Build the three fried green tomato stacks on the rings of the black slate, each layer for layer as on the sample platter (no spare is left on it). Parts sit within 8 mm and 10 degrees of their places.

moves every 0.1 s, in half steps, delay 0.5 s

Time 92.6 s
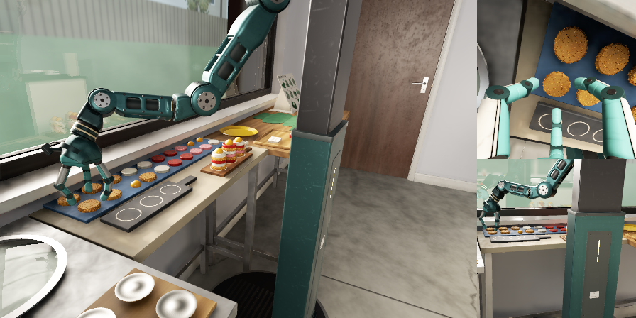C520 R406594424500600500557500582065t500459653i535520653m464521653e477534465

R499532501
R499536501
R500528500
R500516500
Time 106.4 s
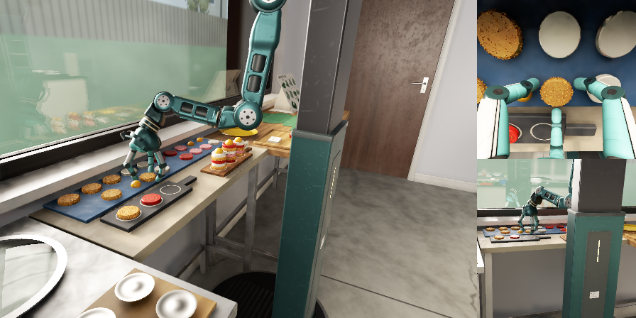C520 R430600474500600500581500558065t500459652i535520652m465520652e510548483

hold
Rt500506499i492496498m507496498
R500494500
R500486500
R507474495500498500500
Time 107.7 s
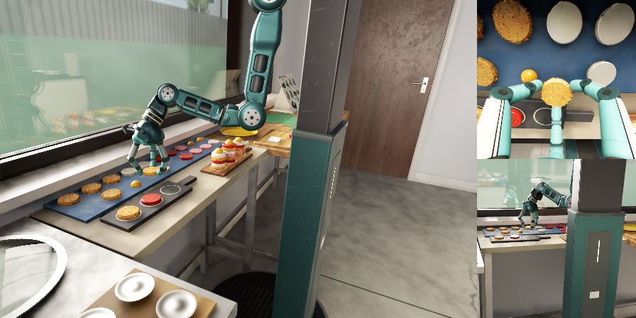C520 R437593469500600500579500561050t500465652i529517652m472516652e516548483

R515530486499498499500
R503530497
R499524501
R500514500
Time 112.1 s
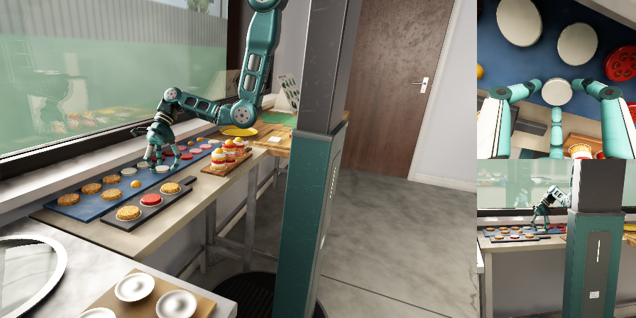C520 R437600493500600500557500582050t500467652i529517652m471517652e509547487

R492466479
R485462457
R475470429
R465482407
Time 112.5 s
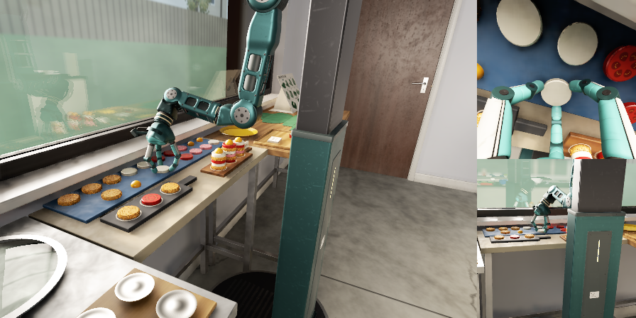C520 R437600493500600500557500582048t500468652i528516652m472516652e509547487

R460492397
R460494395
R463496394
R467494393
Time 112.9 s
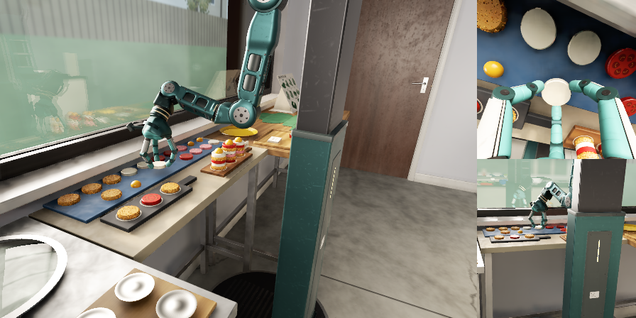C520 R434593485500600500557500582047t500468652i528516652m472516652e507547486

R480494391
R494494390
R514494392
R530494395
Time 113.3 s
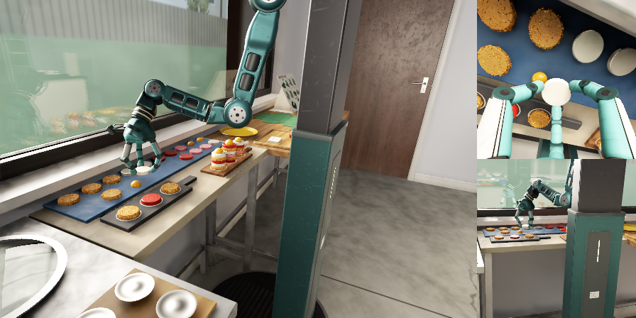C520 R426592464501600500557499582047t500468652i528516652m472516652e500546482

R542494398
R548496404
R542504420
R533514439
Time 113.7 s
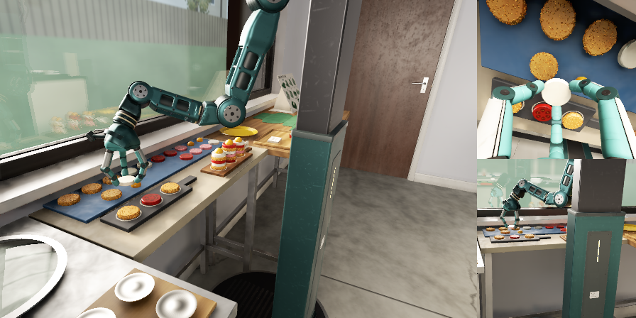C520 R424591441501600500557499582047t500468652i528516652m472516652e495544475

R517524466
R505528488
R500526500
R500520503
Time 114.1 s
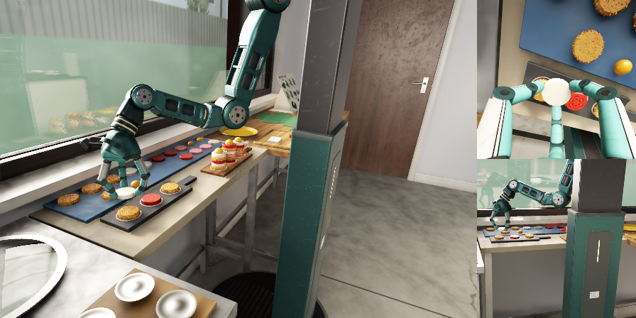C520 R432590422500600500557500582047t500468652i528516652m472516652e498544470

hold
hold
hold
R500502500t500502499i497498499m503498499
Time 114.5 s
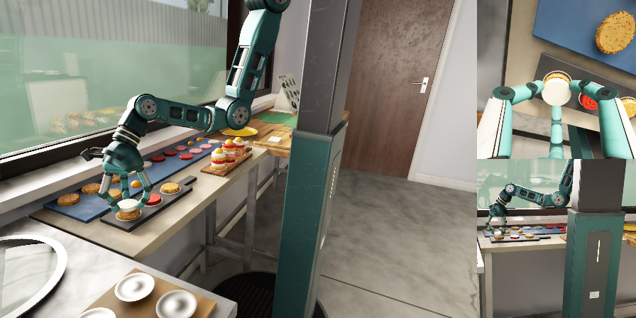C520 R435595417500600500557500582047t500468652i528516652m472516652e499544469

R500502500500498500500t500499500i499500500m500500501
R500500500500496500500i501500500m499501500
Rt500498500i501501500m498501500
R500498500500498500500t500498500i502501500
R500492500t500497500i503502500m497501500
R497480503t500493500i506504500m494503500
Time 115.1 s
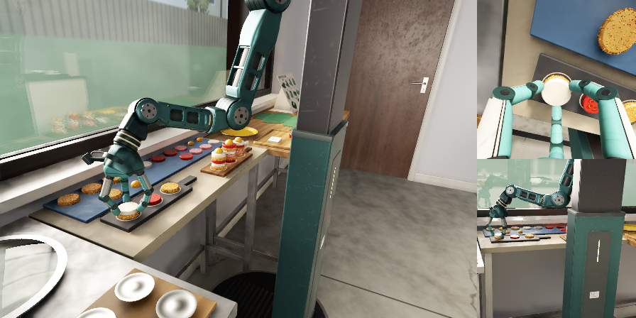C520 R434597417500600500557500582048t500468652i528516652m472516652e499544469

R492468509
R477466525
R461472543500502500500m498501500
R448486558
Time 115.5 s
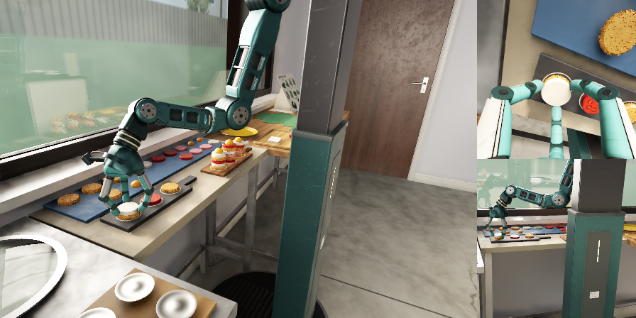C520 R434596417500600500555500584052t500465652i530517652m470517652e499544469

R441500566
R439508569
R440510567501502501500
R451516555
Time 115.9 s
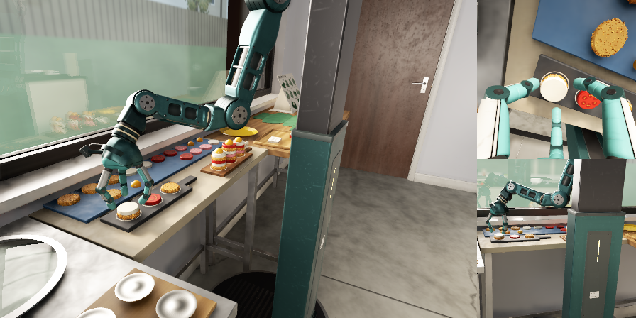C520 R432591421500600500555500584065t500459652i535520652m465520652e496544470

R465520539500502500500
R481514521
hold
hold
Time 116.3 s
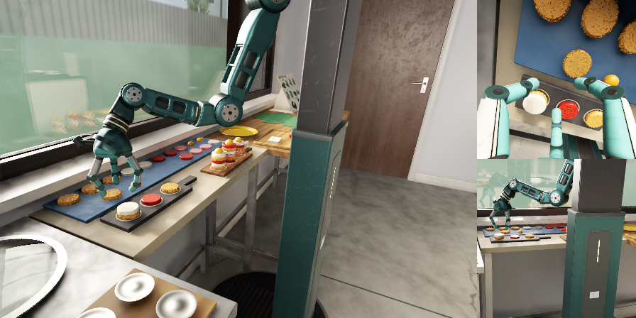C520 R420590434500600499556500583065t500459652i536521652m465520652e490542473

hold
hold
R500518500
R500534500
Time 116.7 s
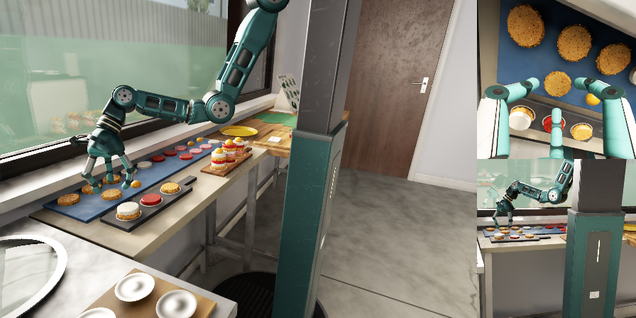C520 R413593441500600499557500582065t500459652i536521652m465520652e487541474

R500536500
R500526500
R500514500
hold
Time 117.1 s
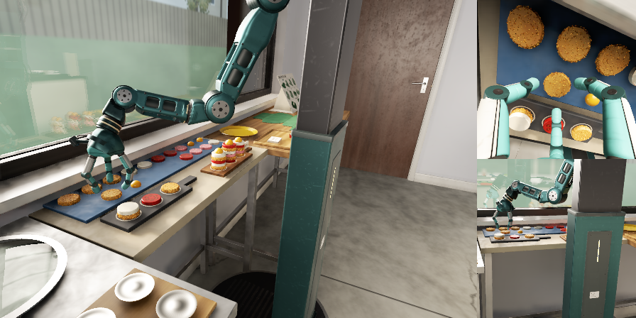C520 R414594441500600500557500582065t500459652i536521652m465520652e487541474

hold
Rt500503500i498499500m502499500
Rt500508500i493496500m507496500
Rt500503500i499499500m501499500
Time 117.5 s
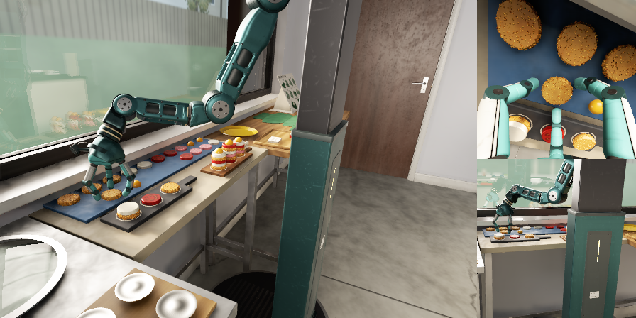C520 R414600441500600500557500582065t500459652i536521652m465520652e487541474

Rt500504499i494497499m506497499
Rt500502500i499499500m501499500
Rt500504500i496498500m504498500
Rt500499501i501500501m503498501
Rt500501499i496498499m503498499
